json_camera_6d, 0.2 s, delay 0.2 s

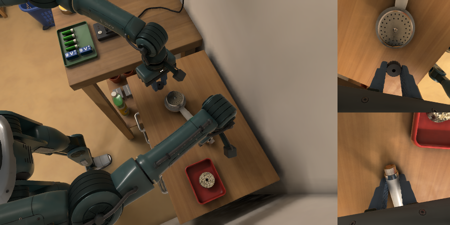R 118 72 636, 4 36 93, -78 59 -20, 23. L -32 -94 669, 4 38 92, -78 59 -21, 26. Base. Camera 636, -5 -38 -92
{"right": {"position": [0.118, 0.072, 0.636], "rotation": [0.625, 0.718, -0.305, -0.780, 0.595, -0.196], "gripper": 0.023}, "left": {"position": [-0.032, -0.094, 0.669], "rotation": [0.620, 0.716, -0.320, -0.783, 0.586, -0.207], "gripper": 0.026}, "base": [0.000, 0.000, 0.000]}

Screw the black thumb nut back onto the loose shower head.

{"right": {"position": [0.118, 0.072, 0.636], "rotation": [0.625, 0.720, -0.304, -0.780, 0.594, -0.196], "gripper": 0.000}, "left": {"position": [0.013, -0.068, 0.630], "rotation": [0.620, 0.717, -0.318, -0.784, 0.585, -0.210], "gripper": 0.000}, "base": [0.000, 0.000, 0.000]}
